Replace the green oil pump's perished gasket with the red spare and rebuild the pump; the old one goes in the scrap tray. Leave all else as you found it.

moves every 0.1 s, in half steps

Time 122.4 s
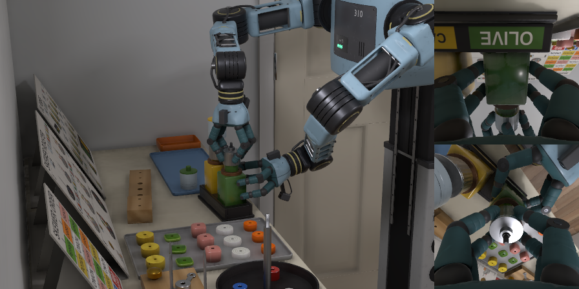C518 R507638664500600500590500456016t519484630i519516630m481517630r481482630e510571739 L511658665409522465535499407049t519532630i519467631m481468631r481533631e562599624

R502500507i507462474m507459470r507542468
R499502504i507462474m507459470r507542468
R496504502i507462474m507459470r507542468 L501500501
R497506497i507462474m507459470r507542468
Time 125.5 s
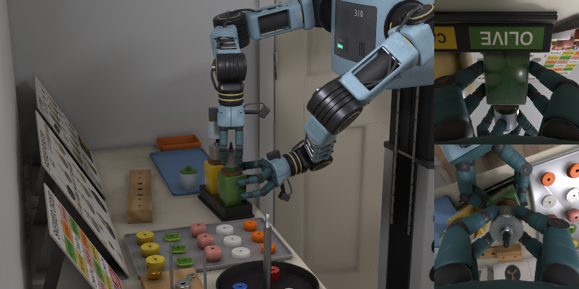C518 R507639664500600500488500401016t519484630i519516630m481517630r481483630e510574740 L511658665409522465535499406049t519532630i519467631m481467631r481533631e562599624

R503502503500642500500i508462475m507459471r507542468
R503502503500644500500i508462474m507459470r507542467e501508501
R503502503500644500500i508462474m507459470r507542467
R503502503500644500500i508462475m507459471r507542468
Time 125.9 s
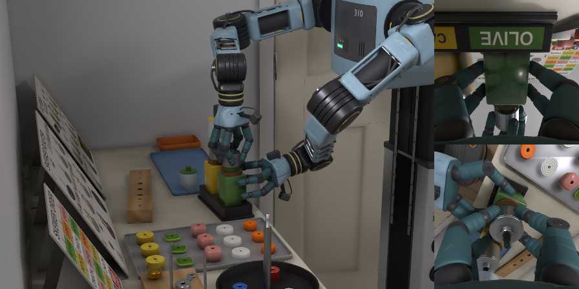C518 R507639664500600500430500429016t519484630i519517630m481517630r481483630e510575740 L511658665409522465535499406049t519532630i519467631m481467631r481533631e562599624

R503502503500642500500i508462475m507459471r507542468
R503502503500642500500i508462475m507459471r507542468e503512500
R503502503500642500500i508462475m507459471r507542468
R503502503500642500500i508462475m507459471r507542468
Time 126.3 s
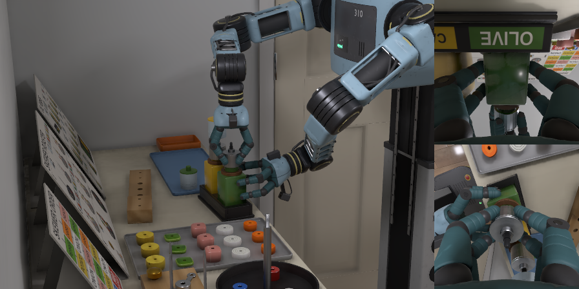C518 R507639664500600500400500495016t519484630i519517630m481518630r481483630e510577740 L511658665409522465535499406049t519532630i519467631m481467631r481533631e562599624

R503502503500642500500i508462475m507459471r507542468e503512500
R503502503499642501500i508462475m507459471r507542468
R503502503499644501500i508462475m507459471r507542468 Lt499472492i501545480m501544480r501456480
R503502503500642500500i508462475m507459471r507542468
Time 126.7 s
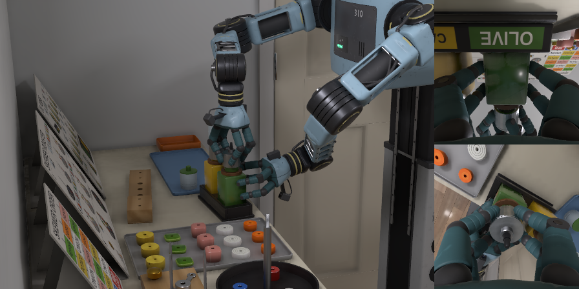C518 R507640664500600500430500571016t519484630i519517630m481517630r481483630e511579740 L511658665409522465535499406049t519532630i519467631m481467631r481533631e562599624

R503502503500614500500i508462475m507459471r507542468e504514498
R503502503500572500500i508462475m507459471r507542468
Ri508462475m507459471r507542468
Ri508462475m507459471r507542468
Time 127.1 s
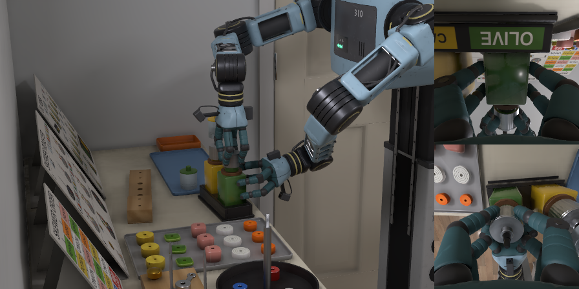C518 R507640664500600500471500596016t519484630i519517630m481517630r481483630e511581740 L511658665409522465535500406049t518533630i519467631m481467631r481533631e562599624

Ri508462475m507459471r507542468
R503502503500502500500i508462475m507459471r507542468
Ri508462475m507459471r507542468
R501498501500500500500i508462475m507459471r507542468
Ri508462475m507459471r507542468
Ri508462475m507459471r507542468
Ri508462475m507459471r507542468
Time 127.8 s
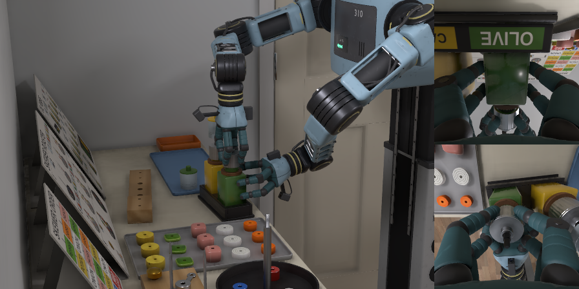C518 R507640664500600500473500596016t519484630i519517630m481518630r481483630e511581740 L511658665409522465535500407049t518533630i519467631m481467631r481533631e562599624

Ri508462475m507459471r507542468
R503500503t499513495i503478490m503476489r502525488
R504500501500498500500t500499500i500499500m500499500r500499500
R504502501500494500500t500498500i500502500m500502500r500498500
R504502501500492500500t499496500i500504500m500504500r500497500
R504502501500468500500t499492500i500507500m500507500r500494500
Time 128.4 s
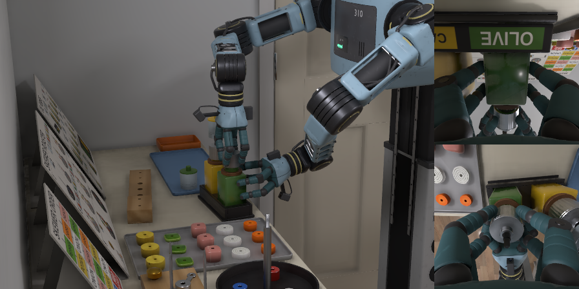C518 R507640664500600500470500595024t519480630i519521630m481521630r481479630e511581740 L511658665409522465535500407049t518533630i519467631m481467631r481533631e562599624

R503500503500428500500t499491500i500508500m500508500r500492500
R501500501500388500500t499492501i500508501r500494501
R501498501500364500500t500496501i500503501m500502501r500498501e496482499
R501500501500354500500t500500501
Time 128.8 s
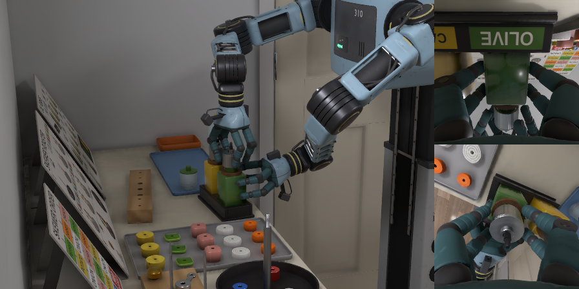C518 R507640664500600500424500565040t518471631i519528631m481527631r481473631e511580740 L511658665409522465536500407049t518533630i519467631m481467631r481533631e562599624

R501498501500350500500
R501498501500348500500
R501498501500348500500
R501498501500348500500e497484497
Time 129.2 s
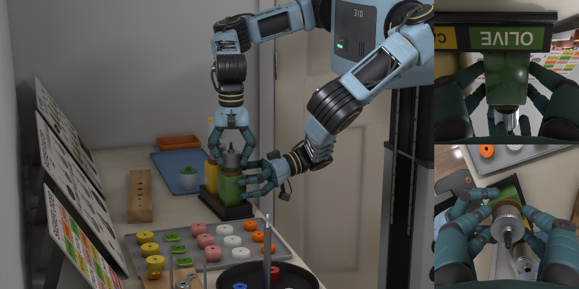C518 R507640664500600500400500491038t519473631i519527631m481527631r481473631e511578740 L511658665409522465536500407049t518533630i519467631m481467631r481533631e562599624

R501500501500348500500
R501500501500348500500
R501500501500348500500
R501498501500348500500e498490496
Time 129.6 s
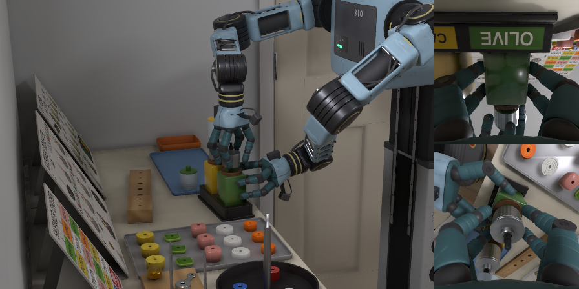C518 R507640664500600500437500422038t519473631i519527631m481527631r481473631e510576740 L511658665409522465536500407049t518533630i519467631m481467631r481533631e562599624

R501498501500348500500
R501498501500348500500
R501498501500348500500e498488496
R501500501500348500500
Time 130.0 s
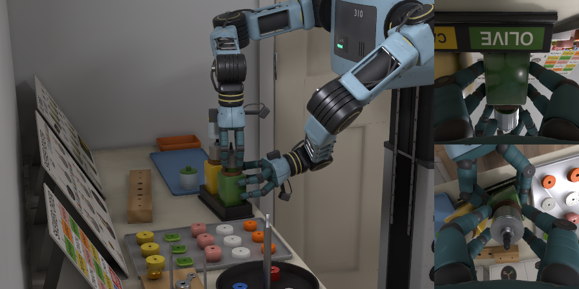C518 R507640664500600500513500401038t519473631i519527631m481527631r481473631e510574740 L511658665409522465536500407049t518533630i519467631m481467631r481533631e562599624

R501500501501348501500
R501498501501348501500
R501498501501348501500e500490494
R501498501500372500500
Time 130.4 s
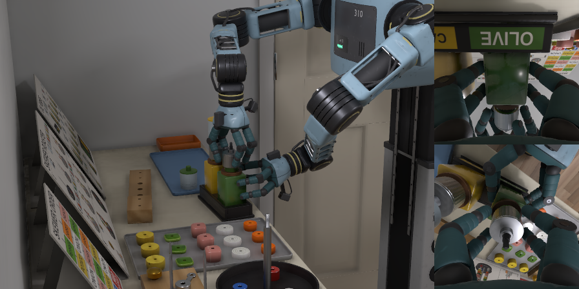C518 R507640664500600500574500432038t519473631i519527631m481527631r481473631e510573740 L511658665409522465536500407049t518533630i519467631m481467631r481533631e562599624

R501500501500414500500
hold
hold
hold
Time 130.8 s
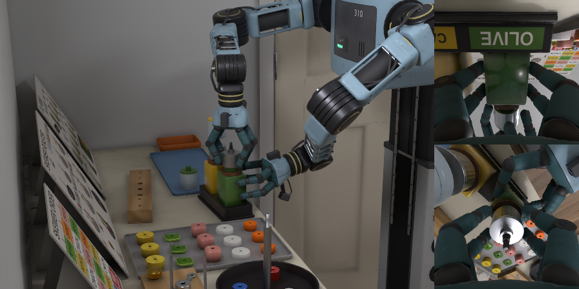C518 R507640664500600500593500464038t519473631i519527631m481527631r481473631e510572739 L511658665409522465536500407049t518533630i519467631m481467631r481533631e562599624

hold
hold
R503498500500502500500t500512500i500488500m500488500r500512500
R501498499500506500500t500508498i500488497m500488497r500512497
R501498499500508500500t500504500i500496500m500496500r500504500
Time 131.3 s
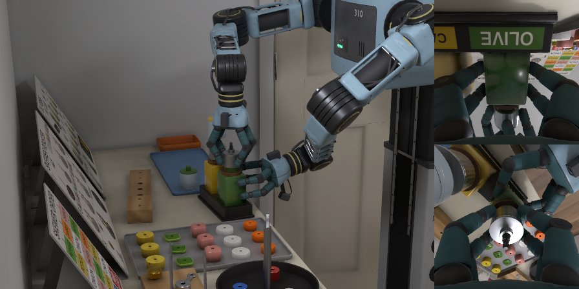C518 R507640664500600500593500464024t519480631i519520631m481520631r481479631e510572739 L511658665409522465536500407049t518533630i519467631m481467631r481533631e562599624

R501498501500518500500t500504499i500495499m500494499r500506499
R501496501500552500500t500517494i500478491m500477490r500524490
R501498501500594500500t500527488i500463480m500463479r500538479e501504499
R501498501500626500500t500522490i500468483m500468483r500532483
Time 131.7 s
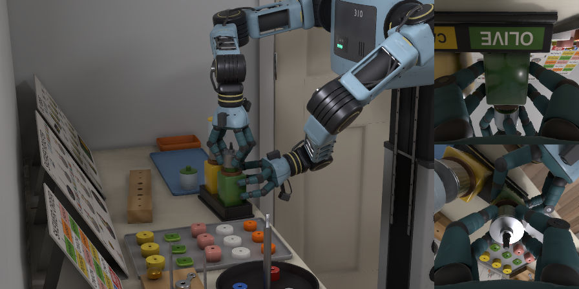C518 R507640664500600500583500444019t519483630i519518631m481518631r481482631e510573739 L511658665409522465535500407049t518533630i519467631m481467631r481533631e562599624

R503496500500642500500t499523489i500465480m500465480r500534480
R503496500500648500500t499525487i500462476m500462476r500538476e501506499
R503496500500652500500t499528484i500459472m500459472r500541472
R501496501500652500500
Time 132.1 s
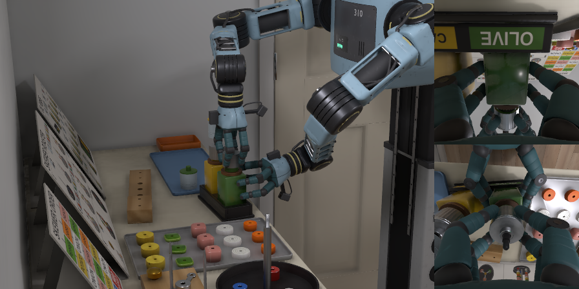C518 R507640664500600500532500405018t519483630i519517630m481517630r481483631e510574739 L511658665409522465535500407049t518533630i519467631m481468631r481533631e562599624

R501496501499652501500e500504503
R501496501499652501500t499527485
R504496501500652500500
R503496500500652500500
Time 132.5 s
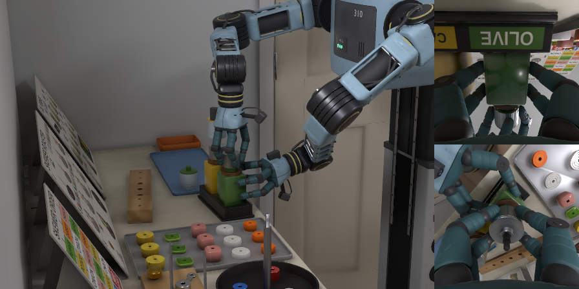C518 R507640664500600500445500417018t520484630i519517630m481517630r481483630e510575740 L511658665409522465536500407049t518533630i519467631m481467631r481533631e562599624

R503496500500652500500e503510500
R503498500500652500500
R501496501499652501500
R501496501497652500500e501510501
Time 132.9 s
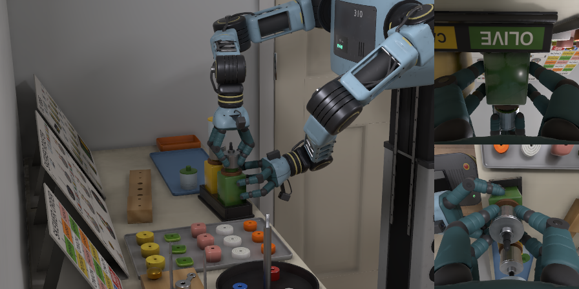C518 R507640664500600501404500472017t520484630i519517630m481517630r481483630e511577740 L511658665409522465536500407049t518533630i519467631m481468631r481533631e562599624

R501496501499652501500
R503496500499652499500
R503496500500652500500
R503496500500652500500e504512498
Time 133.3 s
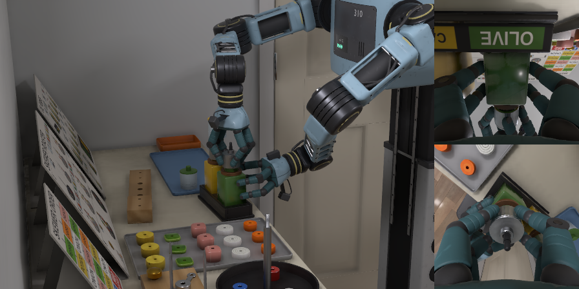C518 R507640664500600500418500558017t520484630i519517630m481517630r481483630e511579740 L511658665409522465536500407049t518533630i519467631m481467631r481533631e562599624

R503496500500646500500
R501496501499608501500
R501496501499564501500
hold
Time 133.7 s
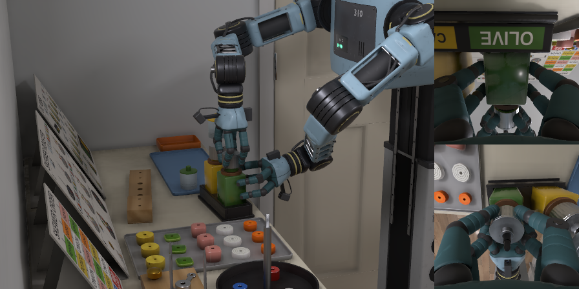C518 R507641664500600500469500595017t520484630i519517630m481517630r481483630e511581740 L511658665409522465536500407049t518533630i519467631m481467631r481533631e562599624

R503496500500510500500
hold
hold
R501496501499498501500t499520490i501467481m501467481r501533481
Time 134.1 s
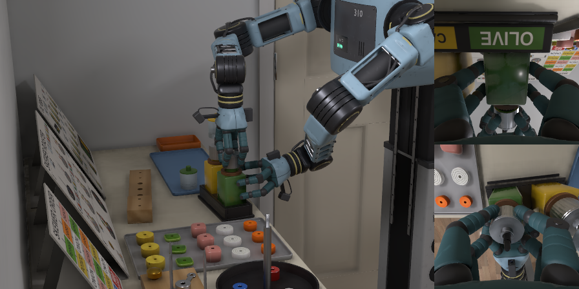C518 R507641664500600500473500596017t520484630i519518630m481517630r481483630e512581740 L511658665409522465536500407049t518533630i519467631m481467631r481533631e562599624

R501496501499496501500t499507498i500488496m500488496r500512496
R501496501499492501500t500499500i500501500m500501500r500499500
R501496501500484500500t500497500i500503500m500503500r500497500
R501498501500448500500t500496500i500504500m500504500r500496500
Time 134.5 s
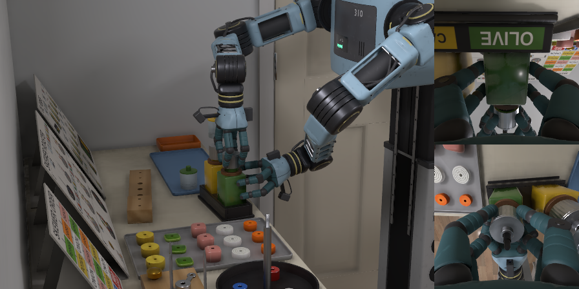C518 R507640664500600500468500595024t520481630i519521631m481520631r481480631e511581740 L511658665409522465536500407049t518533630i519467631m481467631r481533631e562599624

R501498501500408500500t499492501i500507500m500508500r500492500
R501498501500374500500t499492501i500507500m500508500r500492500e496484499
R503500503500356500500t499495501i500504500r500495500
R503500503500350500500m500502500r500499500
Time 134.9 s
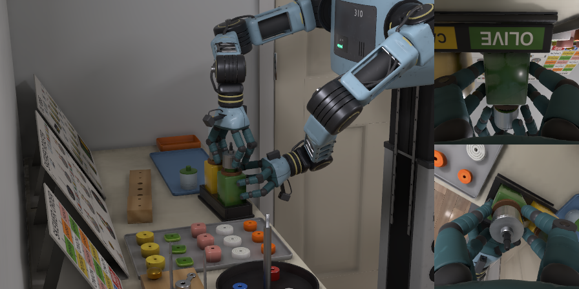C518 R507640664500600500418500558038t519473631i519527631m481528631r481472631e511579740 L511658665409522465536500407049t518533630i519467631m481467631r481533631e562599624

R501498501500348500500
R501498501500348500500m500499500e497484497
R501498501500348500500
R501498501500348500500
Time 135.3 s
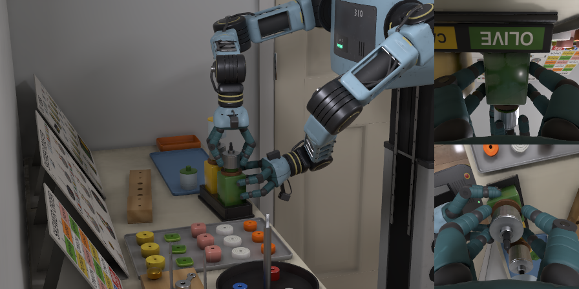C518 R507640664500600500402500481038t519473631i519527631m481528631r481473631e510577740 L511658665409522465536500407049t518533630i519467631m481467631r481533631e562599624

R503500500500348500500
R503500500500348500500e498488496
R503500500500350500500
R501498501500350500500
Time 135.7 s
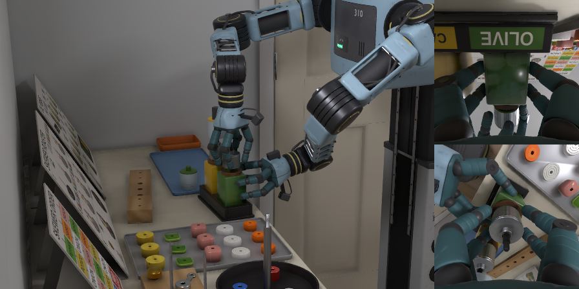C518 R507640664500600500437500422038t519473631i519527631m481527631r481473631e510576740 L511658665409522465536500407049t518533630i519467631m481467631r481533631e562599624

R501498501500348500500
R501498501500348500500e498488496
R501498501500348500500
R501498501501348501500
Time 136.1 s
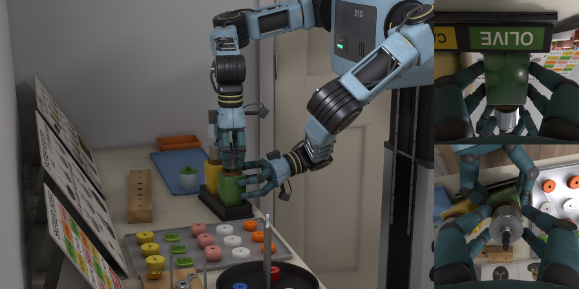C518 R507640664500600500522500403038t519473631i519527631m481527631r481473631e510574740 L511658665409522465536500407049t518533630i519467631m481467631r481533631e562599624

R501498501501348501500
R501498501501348501500e500490497
R501500501500356500500
R501500501500392500500
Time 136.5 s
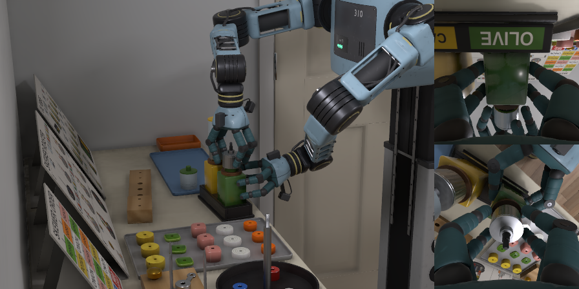C518 R507640664500600500585500447038t519473631i519527631m481527631r481473631e510573739 L511658665409522465536500407049t518533630i519467631m481467631r481533631e562599624

hold
hold
hold
hold
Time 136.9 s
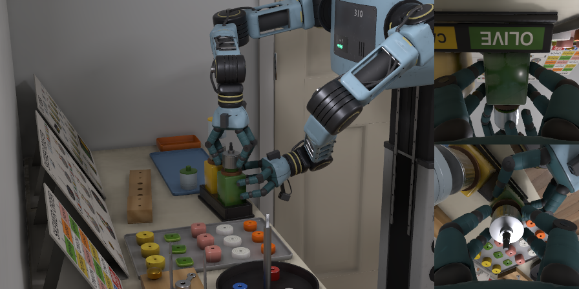C518 R507640664500600500593500464038t519473631i519527631m481527631r481473631e510573739 L511658665409522465536500407049t518533630i519467631m481467631r481533631e562599624

hold
Rt500507500i500494500m500494500r500506500
R503498503500504500500t500512500i500488500m500488500r500512500
R503498503500508500500t500504500i500496500m500496500r500503500
R503498503500518500500t500508497i500487496m500487496r500513496
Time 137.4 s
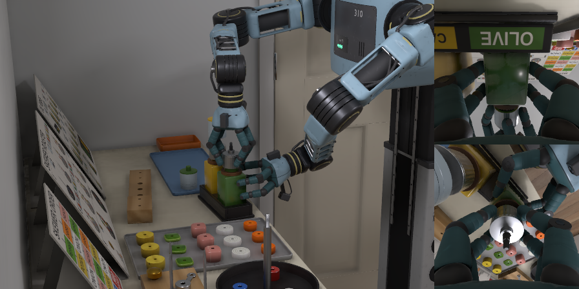C518 R507640664500600500593500462026t519480632i519522632m481521631r481479632e510573739 L511658665409522465536500407049t518533630i519467631m481467631r481533631e562599624

R503498500500552500500t499519491i500471486m500472487r500529486
R503498500500592500500t499522490i500468484m500468484r500532484e501502499
R501498501500626500500m500471485
R501496501500642500500t499522489i500467481m500467481r500533481
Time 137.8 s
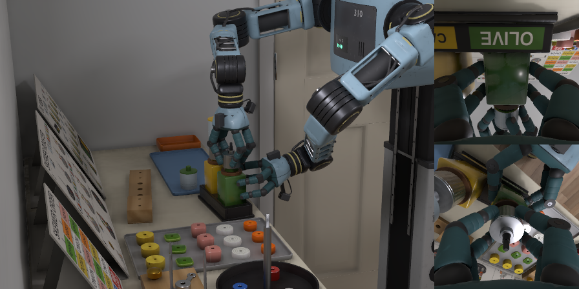C518 R507641664500600500578500438020t519482630i519519630m481518630r481482630e510573739 L511658665409522465536500407049t518533630i519467631m481467631r481533631e562599624

R501496501500650500500t499525488i500463478m500464478r500537478e501506499
R501496501500652500500t499527485i500460474m500461474r500540474
R503496500500652500500
R503496500500652500500r500539474e501506501
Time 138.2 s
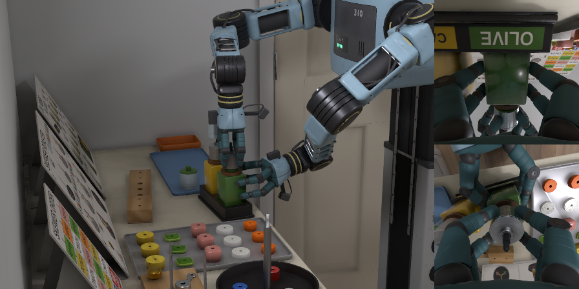C518 R507641664500600500502500400019t519483629i519518630m481518630r481483630e510575739 L511658665409522465536500407049t518533630i519467631m481467631r481533631e562599624

R503496500500652500500t499526486 Lt501471492i499545479m499545480r499456480
R503496500500652500500
R503496500500652500500
R501496501499652501500e501508501
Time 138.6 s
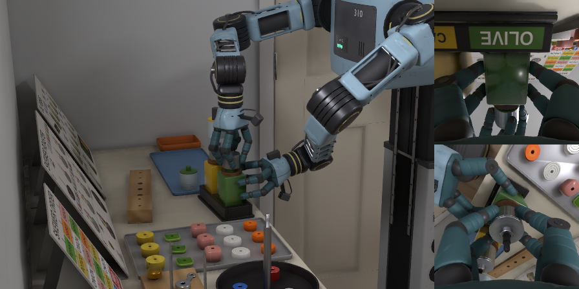C518 R507641664500600500429500429019t520483629i519518630m481518630r481483630e510576739 L511658665409522465536500407049t519533630i519467631m481468631r481533631e562599624

R503496503499652501500
R503496503499652501500
R503496503499652499500e501510501
R503496500499652499500
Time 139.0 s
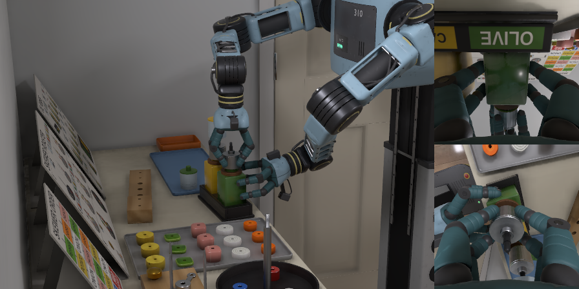C518 R507641664500600500400500502019t520483629i519518630m481518630r481483630e511578740 L511658665409522465536500407049t519533630i519467631m481468631r481533631e562599624

R501496501499652499500
R503496500500652500500 Lt500472492i499544480m499544480r499456480
R503496500500652500500e503510500
R503496500500646500500
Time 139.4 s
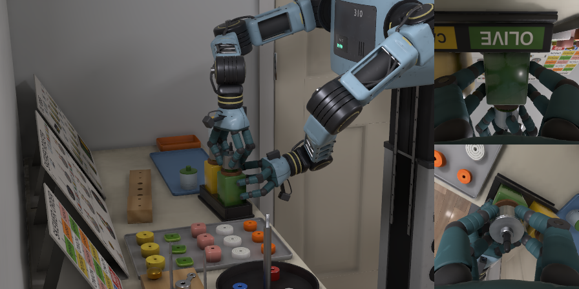C518 R507641664500600500425500566019t520483629i519518630m481518630r481483630e511580740 L511658665409522465536499407049t519533630i519467631m481468631r481533631e562599624

R501496501499608501500
R501496501499564501500
hold
R501496501500510500500t499523489i500463477m500464477r500536477
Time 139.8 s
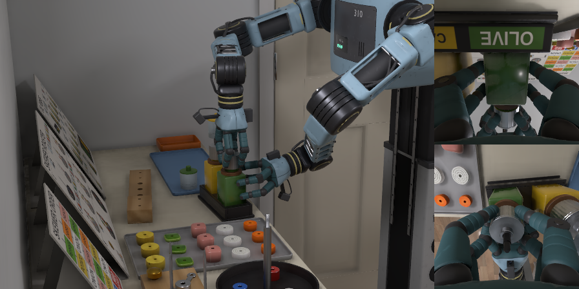C518 R507641664500600500472500596019t520483629i519518630m481518630r481483630e511581740 L511658665409522465536499407049t519533630i519467631m481468631r481533631e562599624

Rt499518492i500470484m500471484r500529484
Rt499517493i500471485m500472485r500528485
Rt499513495i500477490m500478490r500522490
R503496500500498500500t500505498i500492497m500492497r500508497
R503496500500496500500t500499500i500501500m500501500r500499500
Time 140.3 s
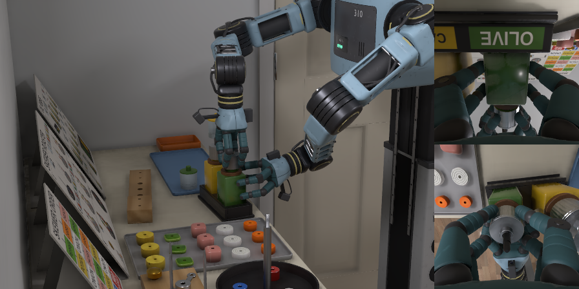C518 R507641664500600500473500596021t520482630i519519630m481519630r481481630e511581740 L511658665409522465536500407049t519533630i519467631m481468631r481533631e562599624

R503496500500492500500t500497500i500503500m500503500r500498500
R501496501499484501500t500495500i500504500m500504500r500496500
R501498501499448501500t499493500i500506500m500506500r500493500
R501498501500408500500t499494501i500506500m500507500r500492500
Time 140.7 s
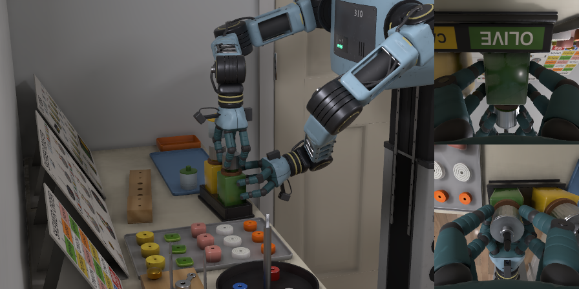C518 R507641664500600500464500593031t520477630i519524631m481523630r481477631e511581740 L511658665409522465536500407049t519533630i519467631m481468631r481533631e562599624

R503500503500374500500i500504500m500504500r500495500e497488497
R501500501500356500500m500502501
R501498501500350500500i500500501r500500501
R501498501500348500500e497484497
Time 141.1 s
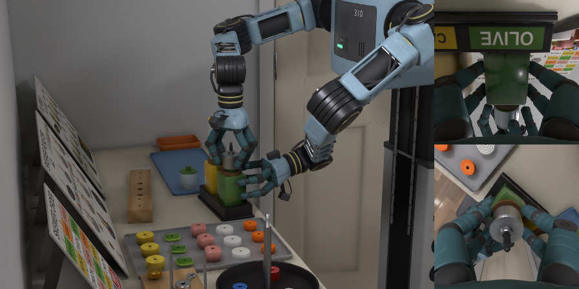C518 R507641664500600500408500540038t519473631i519528631m481527631r481472631e511579740 L511658665409522465536500407049t519533630i519467631m481468631r481533631e562599624

R501498501500348500500
R501498501500348500500
R501498501500348500500
R501498501500348500500e497486497
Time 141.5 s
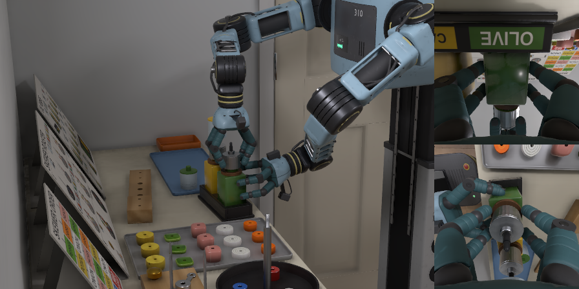C518 R507641664500600500408500462038t519473631i519527632m481527631r481473632e511577740 L511658665409522465536500407049t519533630i519467631m481468631r481533631e562599624

R503500500500348500500
R501500501500348500500
R503498503500348500500
R501498501500348500500e499488499
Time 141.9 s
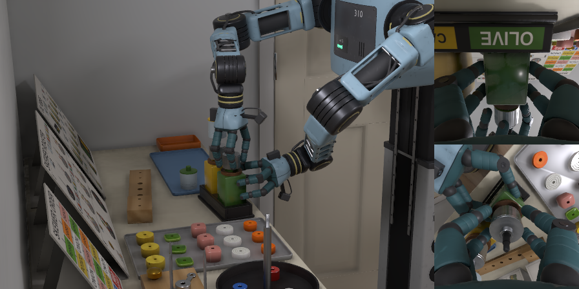C518 R507641664500600500464500407038t519473631i519527632m481527631r481473632e510575740 L511658665409522465536500407049t519533630i519467631m481468631r481533631e562599624

R501498501500350500500
R501500501500348500500
R503498500500348500500
R501498501500348500500e500490494
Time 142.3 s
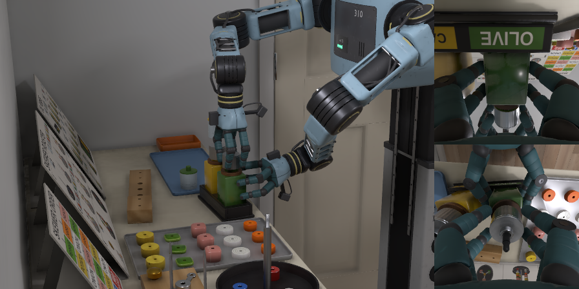C518 R507641664500600500542500409038t519473631i519527632m481527631r481473632e510574740 L511658665409522465536500407049t519533630i519467631m481468631r481533631e562599624

R501498501500348503500
R501500501500356503500
R504500501500392500500
R503500500500436500500
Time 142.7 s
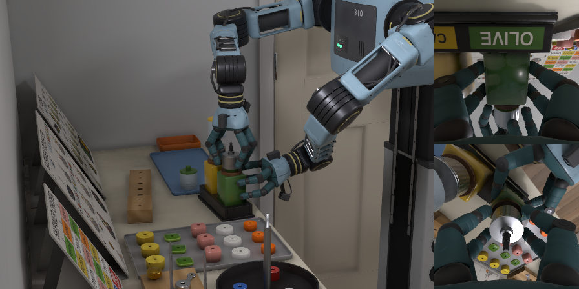C518 R507641664500600500591500458038t519473631i519527632m481527631r481473632e510573739 L511658665409522465536500407049t519533630i519467631m481468631r481533631e562599624

R501498501
hold
hold
hold
R503498500500502500500t499505501i500493500m500494500r500507500
